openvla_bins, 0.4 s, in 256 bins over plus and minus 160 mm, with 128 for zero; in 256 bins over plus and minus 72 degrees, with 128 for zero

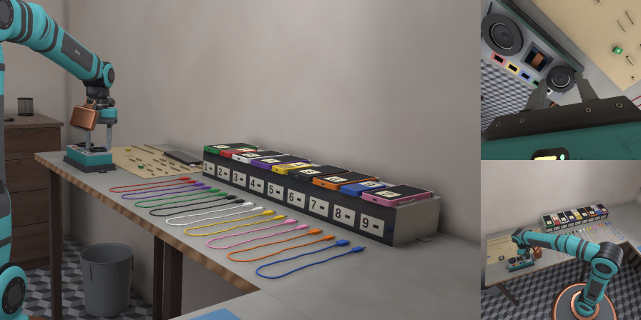R -453 -45 1554, -5 98 20, 100 4 4, 54. Camera 360, 5 -98 -20

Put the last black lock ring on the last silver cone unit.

127 128 128 130 89 120 159
